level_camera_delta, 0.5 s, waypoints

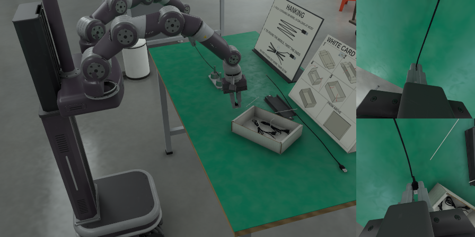R 187 790 1235, 11 99 2, 99 -11 2, 14. L 32 789 1910, 22 96 19, -90 27 -34, 2. Base. Camera 838, -4 56 82, 100 7 0

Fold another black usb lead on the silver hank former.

R335495537503576514486 L475511492494493505498 B500500500
